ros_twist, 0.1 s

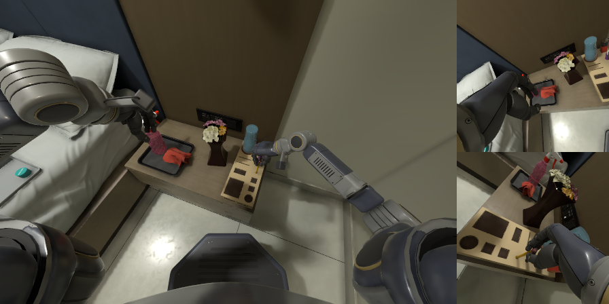R 493 -138 125, -2 1 -100, 51 86 0, 0, tips 15 37 124, 24 53 126, 7 52 125, -10 41 62, -21 40 56. L 401 213 426, 0 0 -100, -100 0 0, 19, tips 15 -30 124, 24 -64 125, 6 -64 125, -10 -40 66, -21 -39 60. Base. Head 0 54. Camera 105 0 756, 58 0 -81, 0 -100 0

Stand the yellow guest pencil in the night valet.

right_twist: {linear: {x: 0.000, y: 0.000, z: 0.000}, angular: {x: 0.00, y: 0.00, z: 0.00}}
right_gripper: {position: 0.016}
right_thumb: {thumb_x: 0.001, thumb_y: -0.017, thumb_z: -0.002}
right_index: {index_x: -0.003, index_y: 0.029, index_z: 0.001}
right_middle: {middle_x: 0.000, middle_y: 0.026, middle_z: -0.001}
right_ring: {ring_x: 0.000, ring_y: 0.000, ring_z: 0.000}
right_little: {little_x: -0.003, little_y: 0.001, little_z: 0.010}
left_twist: {linear: {x: 0.000, y: 0.000, z: 0.000}, angular: {x: 0.00, y: 0.00, z: 0.00}}
left_gripper: {position: 0.018}
left_thumb: {thumb_x: 0.000, thumb_y: 0.000, thumb_z: 0.000}
left_index: {index_x: 0.000, index_y: 0.000, index_z: 0.000}
left_middle: {middle_x: 0.000, middle_y: 0.000, middle_z: 0.000}
left_ring: {ring_x: 0.000, ring_y: 0.000, ring_z: 0.000}
left_little: {little_x: 0.000, little_y: 0.000, little_z: 0.000}
cmd_vel: {linear: {x: 0.000, y: 0.000}, angular: {z: 0.00}}
head: {pan: 0.00, tilt: 0.00}
